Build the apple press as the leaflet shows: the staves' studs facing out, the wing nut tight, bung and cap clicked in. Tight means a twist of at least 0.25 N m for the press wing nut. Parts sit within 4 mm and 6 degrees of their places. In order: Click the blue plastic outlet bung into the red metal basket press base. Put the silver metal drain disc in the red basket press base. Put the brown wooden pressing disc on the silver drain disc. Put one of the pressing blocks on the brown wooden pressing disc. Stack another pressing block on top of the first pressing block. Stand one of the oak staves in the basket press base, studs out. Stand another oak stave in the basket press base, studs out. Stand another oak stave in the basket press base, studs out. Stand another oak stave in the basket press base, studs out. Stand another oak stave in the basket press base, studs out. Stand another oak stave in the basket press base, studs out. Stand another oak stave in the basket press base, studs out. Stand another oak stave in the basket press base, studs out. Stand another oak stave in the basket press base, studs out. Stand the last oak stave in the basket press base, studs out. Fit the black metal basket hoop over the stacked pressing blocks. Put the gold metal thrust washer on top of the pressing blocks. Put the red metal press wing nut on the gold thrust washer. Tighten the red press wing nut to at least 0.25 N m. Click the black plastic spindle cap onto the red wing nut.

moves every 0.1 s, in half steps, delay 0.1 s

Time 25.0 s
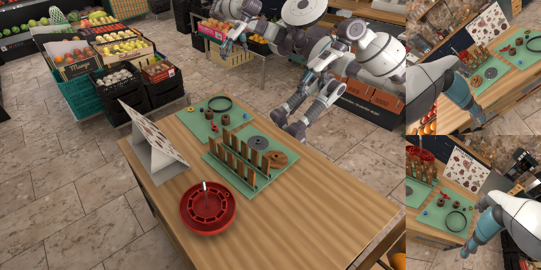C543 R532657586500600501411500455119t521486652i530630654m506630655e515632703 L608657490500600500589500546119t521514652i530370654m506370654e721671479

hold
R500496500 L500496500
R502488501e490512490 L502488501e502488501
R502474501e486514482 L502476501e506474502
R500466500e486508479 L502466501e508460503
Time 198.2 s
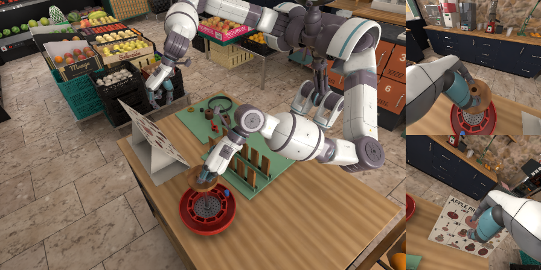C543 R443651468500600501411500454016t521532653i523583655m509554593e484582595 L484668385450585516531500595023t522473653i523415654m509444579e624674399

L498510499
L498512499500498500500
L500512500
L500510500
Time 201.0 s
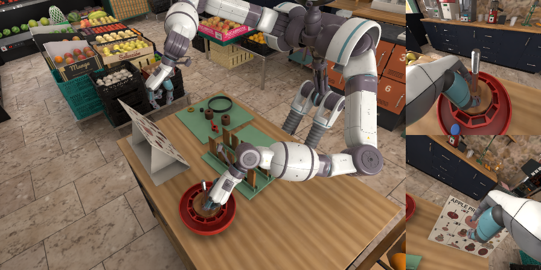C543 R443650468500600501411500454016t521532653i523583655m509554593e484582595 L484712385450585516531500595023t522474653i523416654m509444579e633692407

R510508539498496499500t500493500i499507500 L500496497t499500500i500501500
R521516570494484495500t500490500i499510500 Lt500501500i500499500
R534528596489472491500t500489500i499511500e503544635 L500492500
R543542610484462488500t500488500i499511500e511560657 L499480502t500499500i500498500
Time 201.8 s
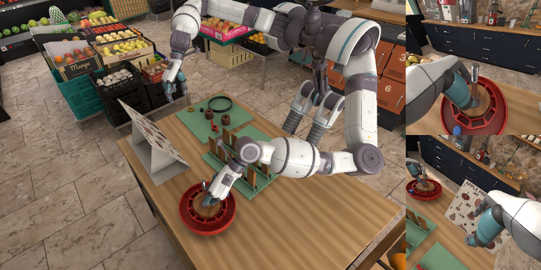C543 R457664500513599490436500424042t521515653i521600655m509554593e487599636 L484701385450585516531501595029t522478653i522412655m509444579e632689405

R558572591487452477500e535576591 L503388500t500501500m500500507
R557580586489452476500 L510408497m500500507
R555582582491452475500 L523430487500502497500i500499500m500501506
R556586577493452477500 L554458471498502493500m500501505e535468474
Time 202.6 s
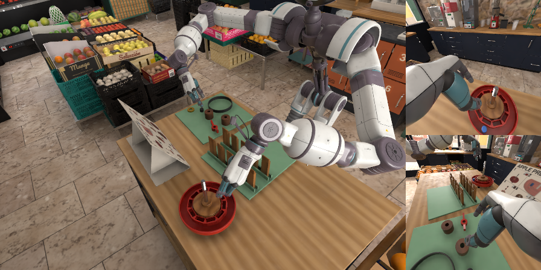C543 R482697534547588499498500400043t521514653i521601655m509554593e497625662 L503676376459590513532501595035t522480653i522404655m509445592e639674396

R530590534500484490500 L610512451491504475500e583468482
R516568518 L608516453491504475500e584466484
R507546508 L611520453493502477500
R500520500 L608522450493502477500
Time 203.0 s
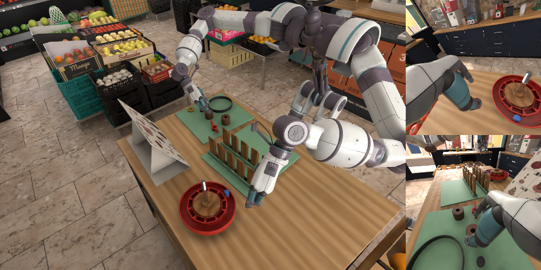C543 R487713540553585505509500400043t521514653i521601655m509554593e496630661 L527679367475596508534501594035t522480653i522404655m509445592e657668392

L606528449491504475500
L602532448491504475500
L599532446493502477500
L586526446495502481500e562464503
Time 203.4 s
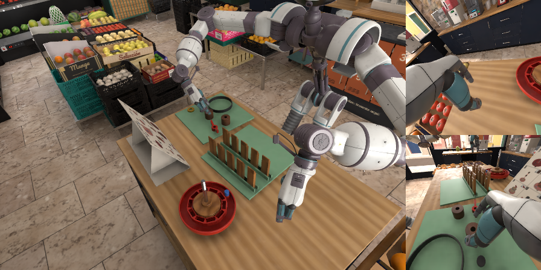C543 R487715540553585505509500400043t521514653i521601655m509554593e496631660 L549685356491600502536501593035t522480653i522404655m509445592e674661392

L571522449496502486500
R500500500 L548514459496500492500
L528510474
L511504486
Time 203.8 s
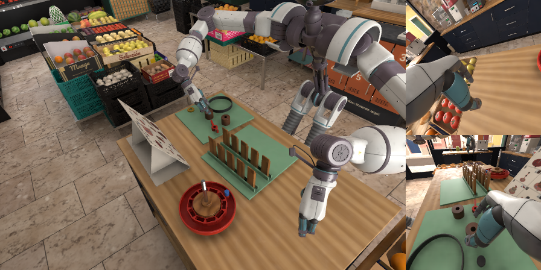C543 R487715540552585505509500400043t521514653i521601655m509554593e496631660 L563689346499600500537501593035t522480653i522404655m509445592e685655393

hold
hold
hold
R500518500
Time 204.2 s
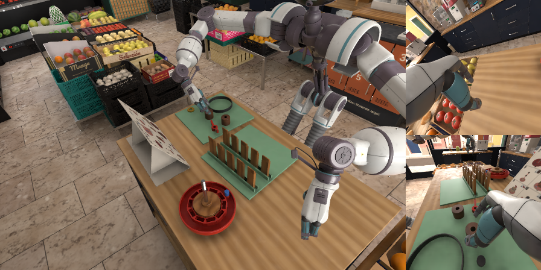C543 R487715540553585505509500400043t521514653i521601655m509554593e496631660 L564689345500600499537501593035t522480653i522404655m509445592e686655393

R498538499501498498500
R500546500
R498540499
R500524500
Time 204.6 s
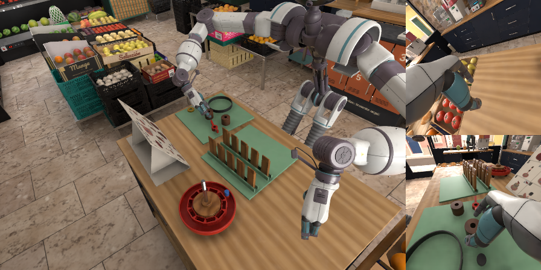C543 R487722540553584506509501400043t521514653i521601655m509554593e494633658 L564689345500600499537501593035t522480653i522404655m509445592e686655393

hold
hold
L502500501
Rt500502500i500498500
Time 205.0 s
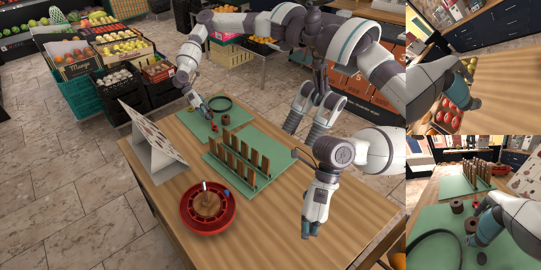C543 R487723540553585506509501400043t521514653i521601655m509554593e494634657 L564689345500600499537501593035t522480653i522404655m509445592e686655393

Rt500506500i500495500
hold
Ri500495500
Rt500504500i501495500
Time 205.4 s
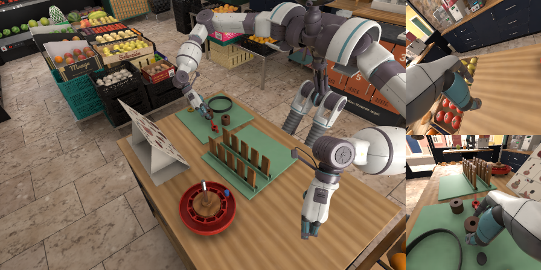C543 R487724540553585506509501400036t521519653i521597655m509554593e494634658 L564689345500600499537501593035t522480653i522404655m509445592e686655393

Ri501494500
Rt500503500i501494500
Rt500499500i500494500
Rt500499500i500499500
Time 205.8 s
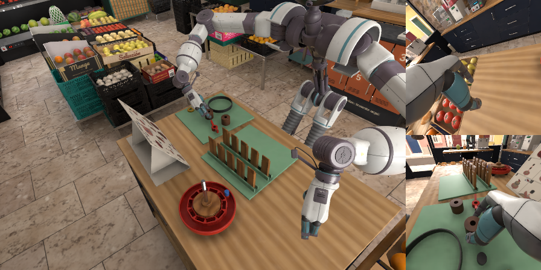C543 R487724540553585506509501400030t521522653i522590655m509554593e494634658 L564689345500600499537501593035t522480653i522404655m509445592e686655393

Rt500505499i500495499m500500499
Rt501512498i501491498m500500496
Rt501515498i502486497
R500496500m500500496e498492499
R500482500t501514498i502486497m500500496e502488504
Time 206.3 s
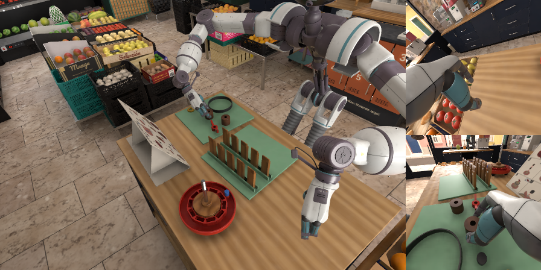C543 R487724540553585506509501400028t521523653i522589655m509554590e494634658 L564689345500600499537501593035t522480653i522404655m509445592e686655393

R499460494m500500496e504484508
R498430480500504500500m500500496e502480504
R495406458500506500500m500500496e495472493
R491398434500510500500e486468479
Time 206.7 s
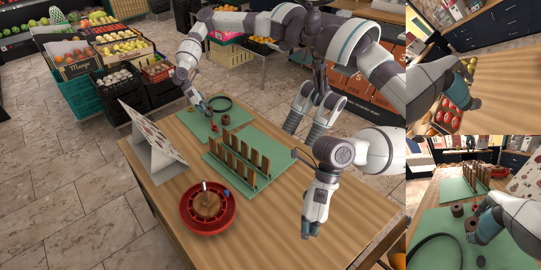C543 R487716539553585505508501400028t521523653i522588654m509554585e494631658 L564689345500600499537501593035t522480653i522404655m509445592e686655393

R493406415500514500500m500500496
R491416404500518500500
R492422397500520500500
R491430391500520500500m500501498e469464440
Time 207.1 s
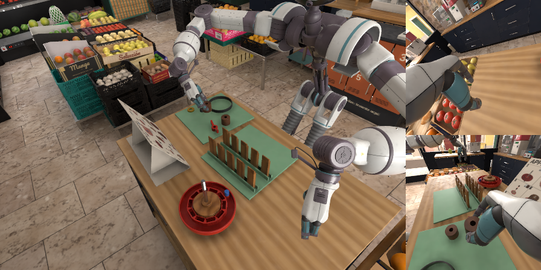C543 R486696522553585501499501400028t521523653i522588654m509555580e490625652 L564689345500600499537501593035t522480653i522404655m509445592e686655393

R492434387498520499500e468460431
R494440385497520500500e470456425
R495448384499520502500
R496452379499520502500
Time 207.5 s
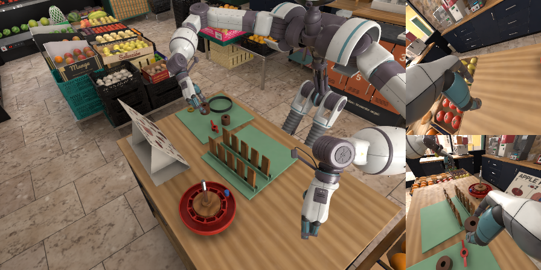C543 R484683499553585493485502401028t521523653i522588654m509555579e484617638 L564689345500600499537501593035t522480653i522404655m509445592e686655393

R494458378499520502500e476458407
R495462377499520502500e481450401
R497464375499520502500e486448398
R498470374499522502500e491450391
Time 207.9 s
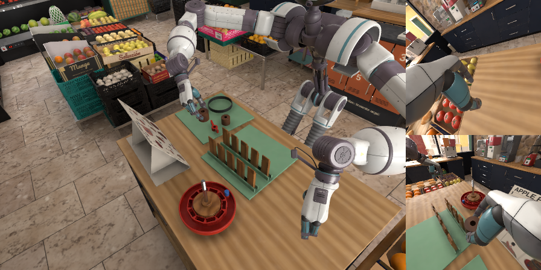C543 R483673474551585487472502404028t521523653i522588654m509555578e479608618 L564689345500600499537501593035t522480653i522404655m509445592e686655393

R498474374499522502500e498446389
R498476374499520502500e505444384
R498482374499520502500e511448379
R498484371499520502500e520450378
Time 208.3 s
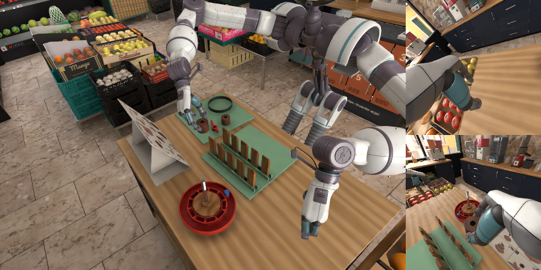C543 R483668447549585480459502409028t521523653i522588654m509555578e478598594 L564689346500600499537501593035t522480653i522404655m509445592e686655393

R498488371499522502500e526454373
R498498371499522502500e533462368
R497496368498520503500e542464370
R498502371499520504500
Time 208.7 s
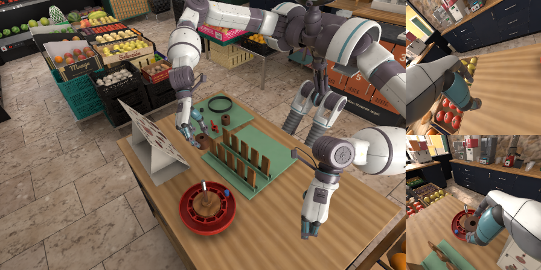C543 R483665421546585473446503416028t521523653i522588654m509555578e483590569 L564689345500600499537501593035t522480653i522404655m509445592e686655393

R496506372499518504500
R496510382500514503500e534530389
R495514399499508502500 Le501498498
R495522438
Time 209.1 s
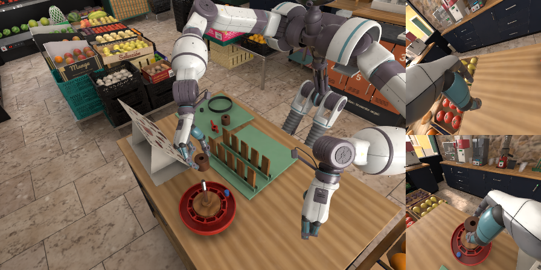C543 R484665394542585469437502422028t521523653i522588654m509555578e492591543 L564689345500600499537501593035t522480653i522404655m509445592e686655393

R497516472
R497520498
R499510502499502502500
R497498500
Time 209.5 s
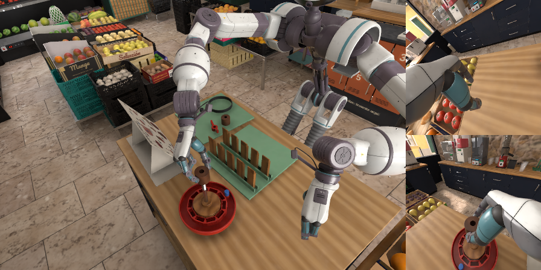C543 R483670386541585468436502423028t521523653i522588654m509555578e494597535 L564689345500600499537501593035t522480653i522404655m509445592e686655393

hold
hold
hold
R499502502
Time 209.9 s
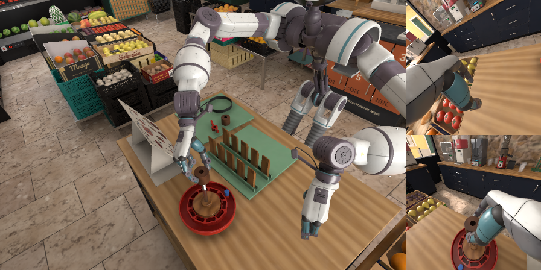C543 R483669386541585467436501423028t521523653i522588654m509555578e494596535 L564689345500600499537501593035t522480653i522404655m509445592e686655393

R500506500499502502500
R500508500500502503500
R501508498
R500510500
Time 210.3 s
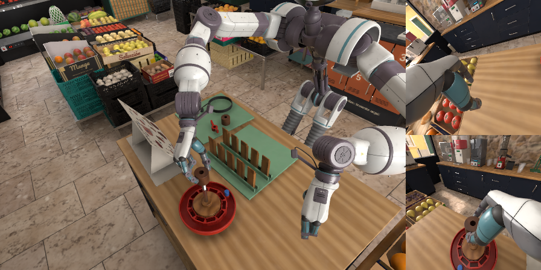C543 R483671386539586467435500424028t521523653i522588654m509555578e495596535 L564689345500600499537501593035t522480653i522404655m509445592e686655393

R500510500
R500510500
R500510500e495514503
R500510500
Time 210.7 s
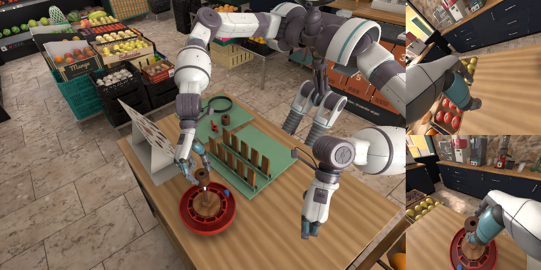C543 R483673386539586467435500424028t521523653i522588654m509555578e495597534 L564689345500600499537501593035t522480653i522404655m509445592e686655393

hold
R500498500
hold
hold
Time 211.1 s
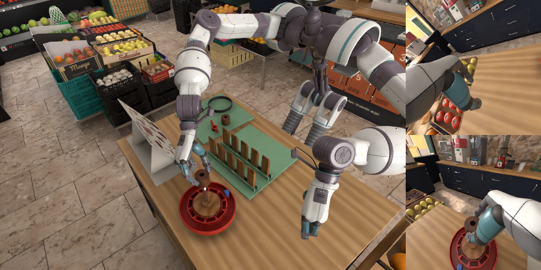C543 R483674386539586467435501424028t521523653i522588654m509555578e494598535 L564689345500600499537501593035t522480653i522404655m509445592e686655393

hold
R500518500
R500540500
R500566500
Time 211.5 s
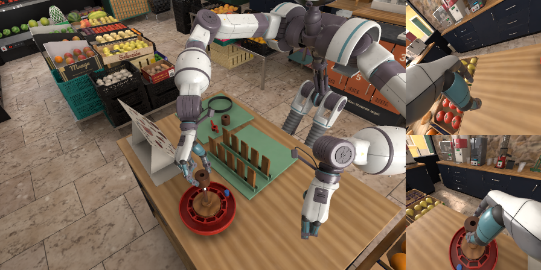C543 R483676386539586467435500424028t521523653i522588654m509555578e494599535 L564689345500600499537501593035t522480653i522404655m509445592e686655393

R498580499e490558497
R499588502e488566496
R499586502t502514498e493558492
R499574502e499542489
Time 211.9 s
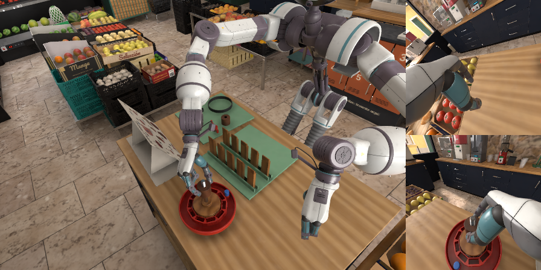C543 R483692386539586467435501424028t521523653i522588654m509555578e492609533 L564689345500600499537501593035t522480653i522404655m509445592e686654393

R502562501e500536490
R500542500e499528494
R500528500500498500500e500524497
R500512500e498514499
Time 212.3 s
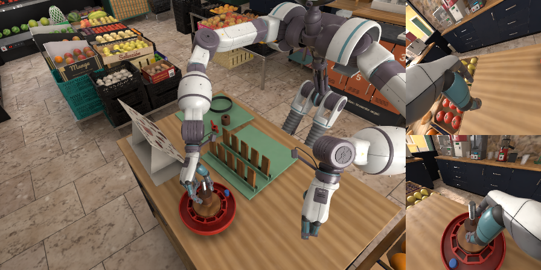C543 R483704386539586467435500424028t522523653i522588654m509555578e492618532 L564689345500600499537501593035t522480653i522404655m509445592e686654393

Re500504500
hold
R500500500
hold
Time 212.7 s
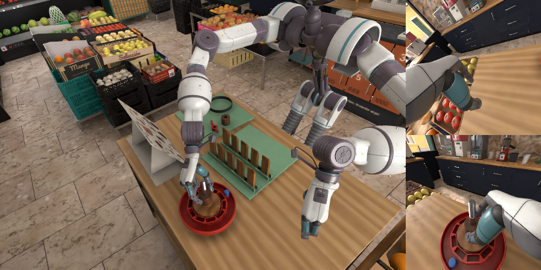C543 R483704386540586467436501423028t522523653i522588654m509555578e492619532 L564689345500600499537501593035t522480653i522404655m509445592e686654393

hold
Rt501507499i501493499
R500498500t500501500i500499500
Rt500499500i500501500
R500494500
R500480500t500499500i500501500
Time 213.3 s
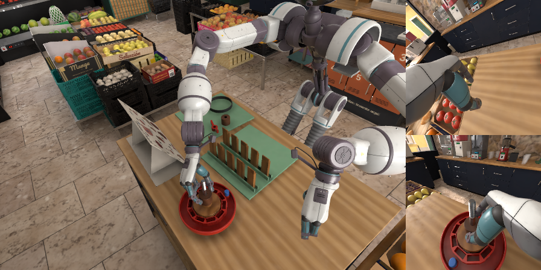C543 R483704386540586468436501423031t522521653i522590655m509555578e492619532 L564689345500600499537501593035t522480653i522404655m509445592e686654393

R500460500t500499500i500501500
R500428500t500495500i499505500m500500501
R502400501t500492500i500510500m500499507e499444514
R502380501t500494500m500498509e501434518
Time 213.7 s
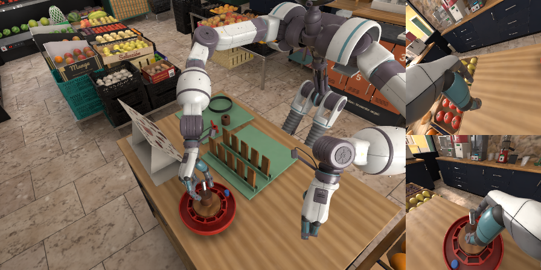C543 R483694386540586467436500423035t522519653i522593655m509555579e491615533 L564689345500600499537501593035t522480653i522404655m509445592e686654393

R504382511500498500500t500498500i500506500m500498509e497440526
R506400541500492500500m499500507e485448552
R509422573500486500500m499501505
R514450602501478498500m500501504
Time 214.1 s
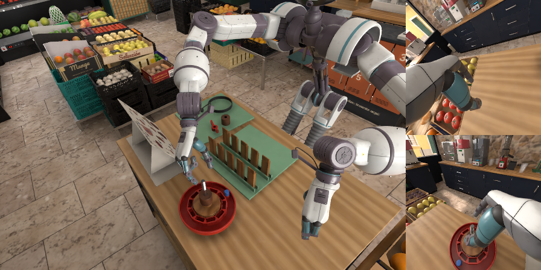C543 R484671391540586468438500421042t522515653i522601655m509554590e490602540 L564689345500600499537501593035t522480653i522404655m509445592e686654393

R520468617500472497500
R525490624500468497500m500500501e456532621
R527502623501468498500e464538614
R530512620501466498500e470546609
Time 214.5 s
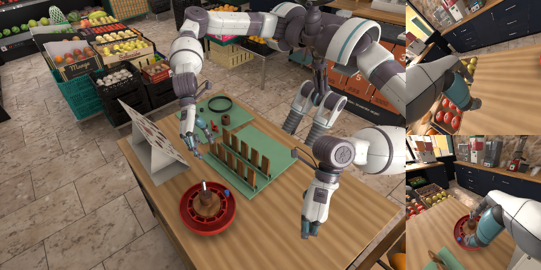C543 R488666415545586476454499411042t522515653i522601655m509554593e482601563 L564689346500600499537501593035t522480653i522404655m509445592e686654393

R531518619502466497500e475554605
R533528620502466497500e482554598
R531530619501468496500e487554597
R530534618501468496500e493556593
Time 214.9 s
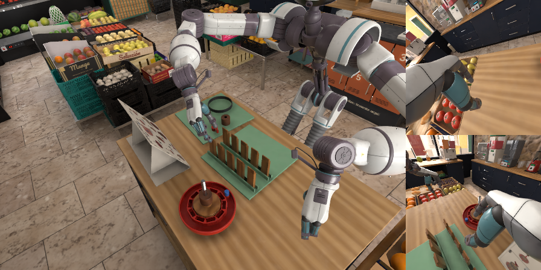C543 R495669440549586487475500403042t522515653i521601655m508554593e476610585 L564689345500600499537501593035t522480653i522404655m509445592e686655393

R530542618502466497500e497554584
R531544616501466498500
R529548615501466498500
R529554615502468497500e509546573
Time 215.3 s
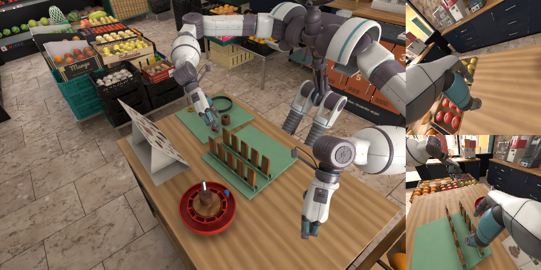C543 R501677465551586498497499400042t522515653i521601655m508554593e475619603 L564689345500600499537501593035t522480653i522404655m509445592e686654393

R527554611502468497500e511538567
R527558611502468497500e513536564
R526564609504466498500
R524564608503466500500
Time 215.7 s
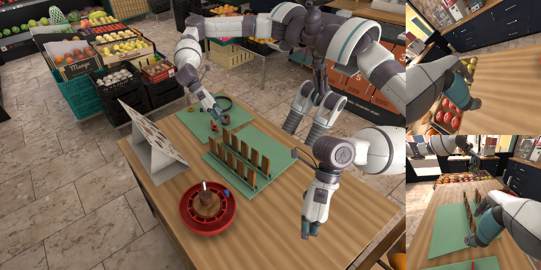C543 R506688489551585510519500402042t522515653i521601655m508554593e478628619 L564689345500600499537501593035t522480653i522404655m509445592e686654393

R523568607501468498500
R519572604501470498500e518528552
R516574602504474498500e518522548
R513570590504482498500e518518545
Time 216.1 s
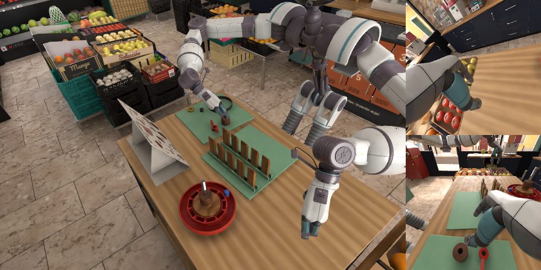C543 R510701511548586520540500408042t522515653i521601655m508554593e481635631 L564689345500600499537501593035t522480653i522404655m509445592e686654393

R509564573501490498500
R504554544501494498500
R500538516
R500522500
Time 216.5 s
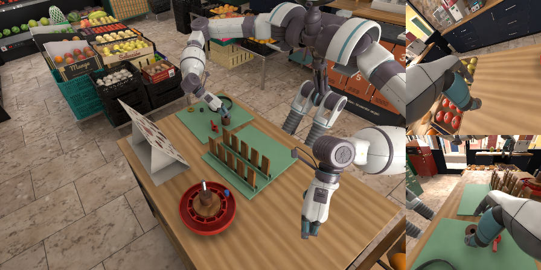C543 R511713524547585524546500411042t522515653i521601655m508554593e485639640 L564689346500600499537501593035t522480653i522404655m509445592e686655393

hold
hold
hold
hold
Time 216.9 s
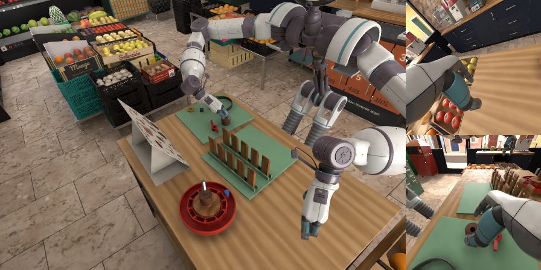C543 R511715523547585525546500411042t522515653i521601655m508554593e485640639 L564689345500600499537501593035t522480653i522404655m509445592e686654393

hold
R499518502
R498536503
R500546503502500501500
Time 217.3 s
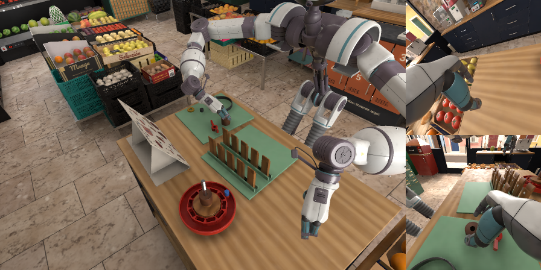C543 R511717524547585525546500411042t522515653i521601655m508554593e485640639 L564689345500600499537501593035t522480653i522404655m509445592e686654393

R500538500
R500522500499500502500
hold
R500500500
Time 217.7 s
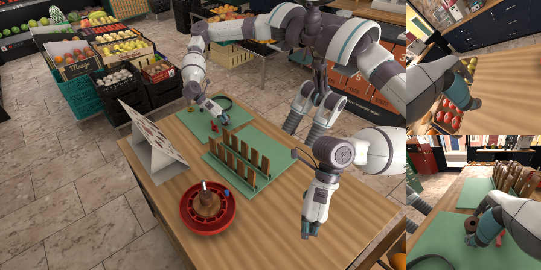C543 R511723524546585525546500411042t522515653i521601655m508554593e485644638 L564689345500600499537501593035t522480653i522404655m509445592e686655393

R500500500
Rt500502500i500498500
Rt500505500i500495500
hold
Rt500505500i500495500
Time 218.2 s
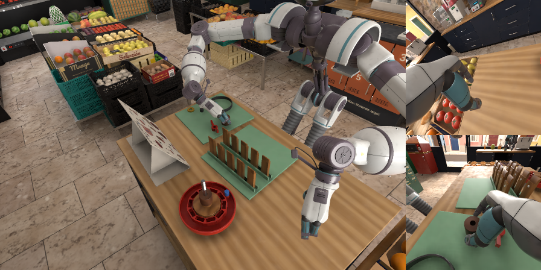C543 R511723524546585525546500411039t522517653i521599655m508554593e485644638 L564689345500600499537501593035t522480653i522404655m509445592e686654393

Rt499504500i500495500
Ri500495500
Rt499503500i500495500
Rt500504500i500495500
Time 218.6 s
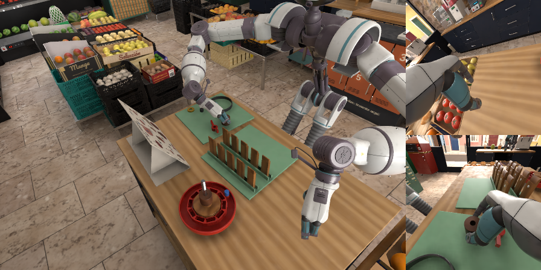C543 R511723524546585525546500411031t521522653i522593655m508554593e485644638 L564689345500600499537501593035t522480653i522404655m509445592e686654393

Rt500499500i500495500
Rt500502500i500498500
Rt501507499i501493499m500500498
Rt501514498i501488498m500499496
R500498500t502515498i502487498e498492499
R498484499t501516498i502485497m500500496
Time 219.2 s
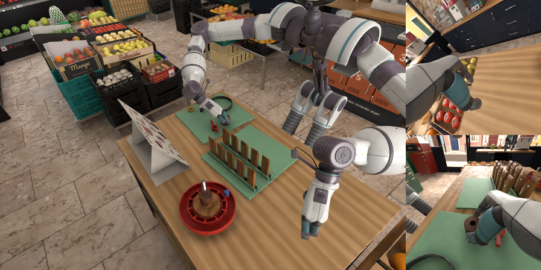C543 R511723524546585525546500411028t521523653i522589655m508554591e485644638 L564689345500600499537501593035t522480653i522404655m509445592e686654393

R497466495m500500496
R490440477500504500500m500500496
R482418455500508500500m500500496e489470481
R475406437500514500500e485466470
